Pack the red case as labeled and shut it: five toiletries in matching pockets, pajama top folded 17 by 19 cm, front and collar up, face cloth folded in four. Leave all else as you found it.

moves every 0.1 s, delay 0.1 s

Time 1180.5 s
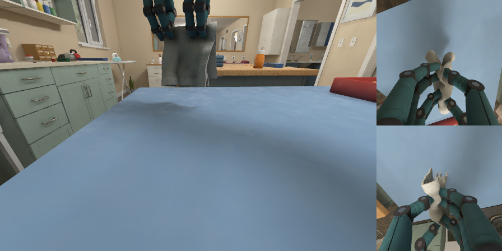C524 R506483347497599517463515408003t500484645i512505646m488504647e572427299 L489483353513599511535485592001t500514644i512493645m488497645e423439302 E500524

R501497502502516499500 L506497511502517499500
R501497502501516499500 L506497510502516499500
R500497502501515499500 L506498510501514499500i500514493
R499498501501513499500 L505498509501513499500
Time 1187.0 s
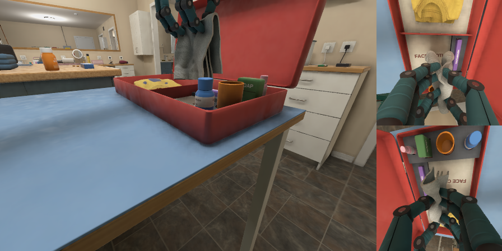C524 R507481349511597519420521443003t500484645i512505646m488504647e563422298 L496481363521598505579480558000t500513644i512494645m488497645e436442305 E500524

hold
hold
hold
hold
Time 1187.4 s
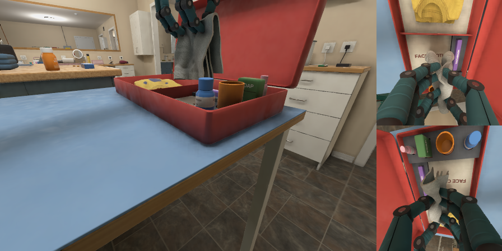C524 R507481349511597519420521443003t500484645i512505646m488504647e563422298 L496481363522598505579480558000t500513644i512494645m488497645e436442305 E500524

hold
hold
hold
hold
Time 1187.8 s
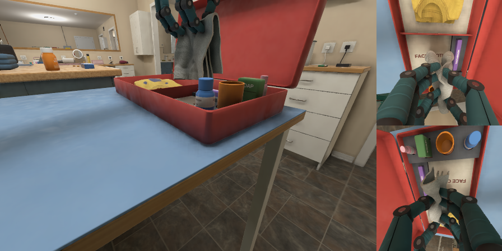C524 R507481349511597519420521443003t500484645i512505646m488504647e563422298 L496481363522598505579480558000t500513644i512494645m488497645e436442305 E500524

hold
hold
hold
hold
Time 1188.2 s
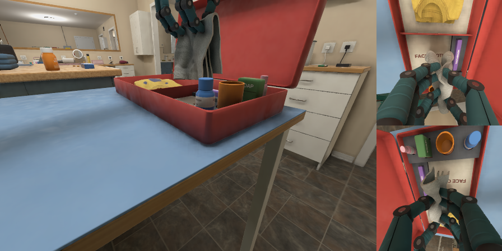C524 R507481349511597519420521443003t500484645i512505646m488504647e563422298 L496481363522598505579480558000t500513644i512494645m488497645e436442305 E500524

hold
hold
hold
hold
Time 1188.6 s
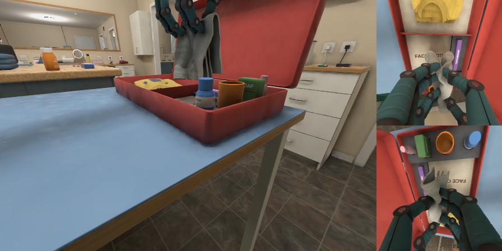C524 R507481349511597519420521443003t500484645i512505646m488504647e563422298 L496481363522598505579480558000t500513644i512494645m488497645e436442305 E500524

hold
R501501501501500499500 L501500501501500499500
R502502502502500498500 L502501502502500498500
R503502503502501497500 L503502503502500497500
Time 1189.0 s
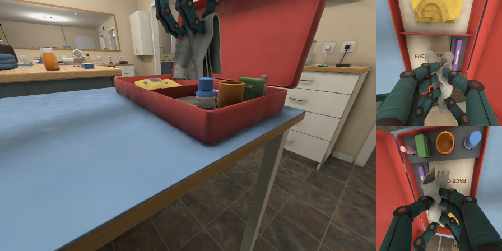C524 R507481350512597520421522443003t500484645i512505646m488504647e563422298 L496481363522597506578478558000t500513644i512494645m488497645e435442305 E500524

R504502504502501497500 L504503504502499496500
R505503504503500496500 L504504504503499496500
R506504505504500495500 L505504505504500495500
R506505506504500495500 L506505506504500494500
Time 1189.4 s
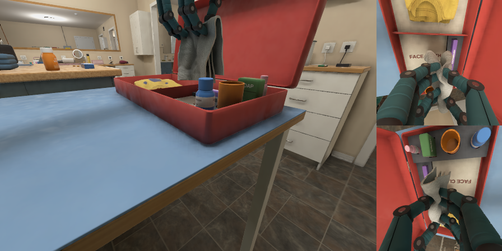C524 R509482351518595524422528444003t500484645i512504646m488504647e561422298 L498482365528596510576472558000t500513644i512494645m488497645e433444305 E500524

R507505506504500494500 L507506506505499494500
R508507506505500493500 L507507506505499494500i500513494
R508507507506500493500 L508507507505499493500
R508508508506500493500 L508508507506499492500
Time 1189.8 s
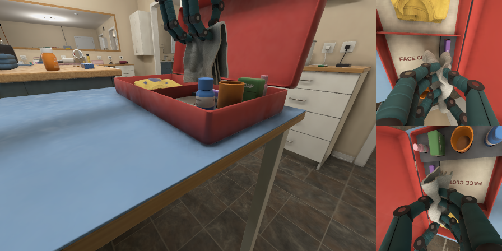C524 R512485354526592530425539446003t500484645i512504646m488504647e560422298 L501485368536592517573461557000t500513644i512495645m488497645e429448306 E500524

R508508508506500493500 L508509507506499492500
R508508507505500493500 L508508507505499493500
R507508506505499493500 L508508506505500493500
R507508505505500494500 L507509505505500494500
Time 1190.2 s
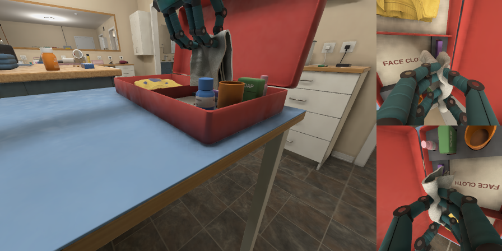C524 R516488357534586537429550450003t500484645i512504645m488504647e558423298 L505488371544586524567450555000t500514645i512495645m488497645e426451306 E500524

R506508504504500495500 L505509505504499495500
R505509504503500496500 L505509504503499495500
R504509503503500496500 L505509503503500496500
R504509503503500496500 L504509502503500497500
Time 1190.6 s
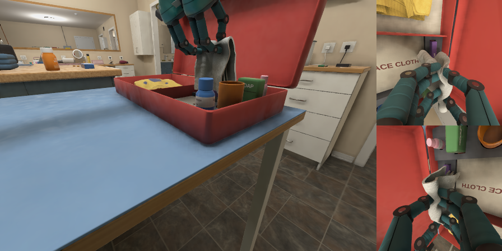C524 R519492360541581542434559453003t500484645i512504645m488504646e556425299 L508492373552580529562441552000t500514645i512495645m488497645e424457306 E500524

R504510502503500497500 L503509502503500497500
R503510502502500497500 L503510502502500497500
R503509502502500497500 L502509502502500497500
R502505501 L502505501
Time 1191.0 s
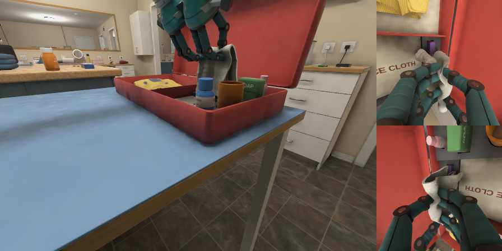C524 R520496361545577545437563455003t500484645i512504645m488503646e555426300 L510496374555577532560437550000t500514645i512495645m488497645e422460305 E500524

hold
R500500500
R500500500
hold
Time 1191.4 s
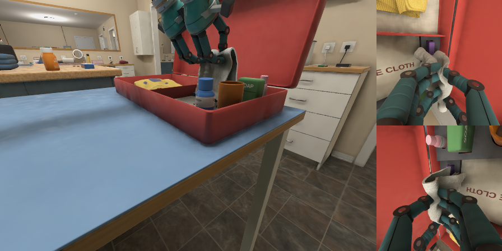C524 R521497361546576546438564455003t500484645i512504645m488503646e555427300 L510497375556576533559436549000t500514645i512495645m488497645e422461305 E500524

hold
hold
hold
R497501498 L496501498
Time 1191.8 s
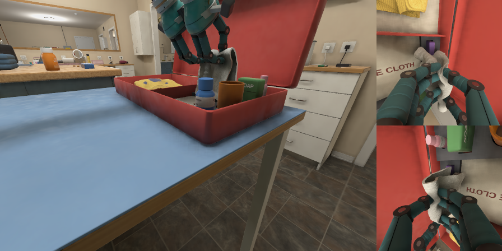C524 R521497361546576546438564455003t500484645i512504645m488503646e555427300 L510497375556576533559436549000t500514645i512495645m488497645e422461305 E500524

R494502496499501501500 L493503496
R492503495 L492504495500499501500
R493503496 L493503495
R494504495 L494502495499500501500
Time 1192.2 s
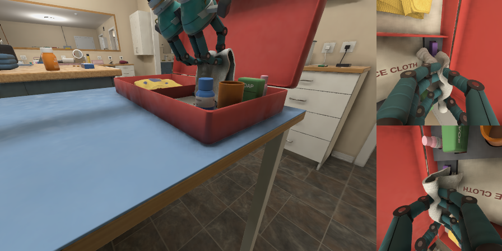C524 R518498360545577545437563455003t500484645i512504645m488503646e553427300 L507498373555577533559436550000t500514645i512495645m488497645e419461304 E500524

R494504495499500501500 L493503495
R493504495 L493504495499501501500
R492504495499500501500 L493504495
R492504494499500502500 L492505494499500501500
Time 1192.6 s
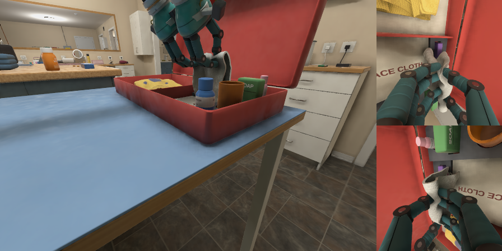C524 R516499358545578544436562455003t500484645i512504645m488504646e552428300 L504499371554578532560438550000t500514645i512495645m488497645e416461304 E500524

R492504494499500502500 L492505494499500502500
R492505494499500502500 L492505494498500502500
R492506494498500502500 L492505494498500502500
R492506494498500502500 L492506494498500502500
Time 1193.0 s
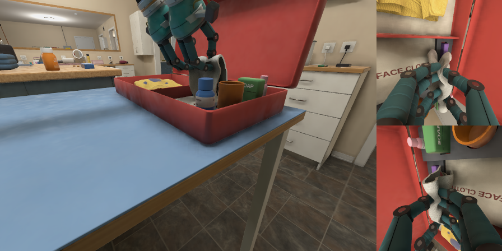C524 R512501355542580543435559453003t500484645i512504645m488504646e550429301 L501502368552580530562440552000t500514645i512495645m488497645e413461302 E500524

R492505494498500502500 L492505494498500502500
R492506494498500502500 L492506494498500503500
R492507494498500503500 L492506494498501503500
R491507494498500504500 L492507494498501503500
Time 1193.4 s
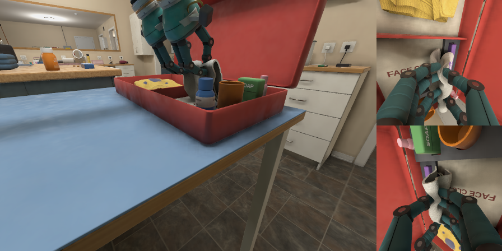C524 R508504352539583540433556451003t500484645i512504645m488504646e549430301 L497504365549583528564444553000t500514645i512495645m488497645e411461302 E500524

R492507494497500504500 L491507494497500504500
R492508494497500504500 L492508494497500504500
R492508494497500504500 L492508494497500504500
R492508494497500504500e500501500 L492509494497500504500t500481491i500513494
